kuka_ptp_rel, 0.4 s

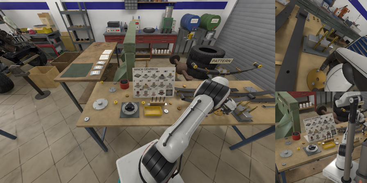R joints 73 48 70 -61 66 75, 158 -741 24, 0 0 -100, -80 -60 0, 43, tips 21 22 176, 21 110 178, 9 62 106, -14 57 94, -30 56 84. Torso joints 509. Base. Camera 15 119 720, 66 -31 -69, -42 -91 0

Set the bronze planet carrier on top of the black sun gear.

PTP_REL {A1 -0.03, A2 0.16, A3 -0.19, A4 0.01, A5 0.06, A6 -0.05}
GRIP(24.1)
SET_thumb({thumb_x 0.0, thumb_y 8.6, thumb_z 0.5})
